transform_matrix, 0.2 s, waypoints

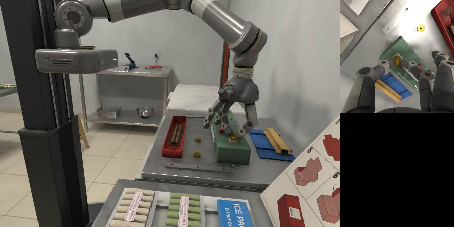R 646 -139 102, 0 1 -100, -70 71 0, 15, tips 0 -21 176, 30 97 175, 0 18 178, -30 98 175. Base. Camera 499 -794 366, -10 94 -32, 99 11 3
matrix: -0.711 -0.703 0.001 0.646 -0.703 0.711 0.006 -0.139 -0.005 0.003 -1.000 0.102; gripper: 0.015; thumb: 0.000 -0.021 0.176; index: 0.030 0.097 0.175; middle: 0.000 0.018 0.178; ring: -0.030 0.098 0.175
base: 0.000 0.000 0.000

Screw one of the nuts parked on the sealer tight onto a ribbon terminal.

matrix: -0.745 -0.666 -0.016 0.644 -0.667 0.745 0.023 -0.140 -0.003 0.028 -1.000 0.113; gripper: 0.018; thumb: 0.000 -0.022 0.175; index: 0.030 0.100 0.173; middle: 0.000 0.021 0.178; ring: -0.030 0.101 0.173
